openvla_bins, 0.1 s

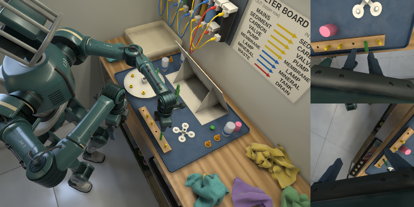R -152 90 900, -6 60 80, 28 -76 59, 110. L 34 110 1046, -7 60 80, 16 80 -58, 30. Base. Camera 1877, 6 -60 -80

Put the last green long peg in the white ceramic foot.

128 128 128 128 128 128 255 128 132 128 128 128 128 69 128 128 128
